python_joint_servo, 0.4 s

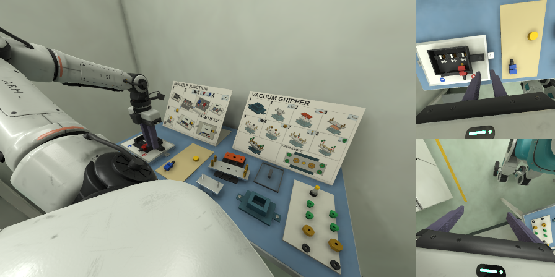R joints -1 130 28 114 -43 93 -144, 321 -310 257, 0 0 -100, 0 100 0, 128. L joints 46 139 -73 104 -61 69 -4, 119 638 84, 0 1 -100, 51 -86 -1, 29. Torso joints 333. Base. Head 63 33. Camera 110 79 442, 38 75 -55, 89 -46 0
right.servo_j([-0.009, 2.270, 0.480, 1.986, -0.755, 1.628, -2.520])
right.gripper.move(0.128)
left.servo_j([0.794, 2.430, -1.266, 1.822, -1.066, 1.209, -0.070])
left.gripper.move(0.029)
torso.move(0.333)
base.move(0.000, 0.000, 0.000)
head.move(1.098, 0.578)

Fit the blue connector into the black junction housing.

right.servo_j([-0.011, 2.271, 0.481, 1.984, -0.754, 1.628, -2.521])
left.servo_j([0.885, 2.475, -1.209, 2.165, -1.172, 1.209, 0.290])
left.gripper.move(0.034)
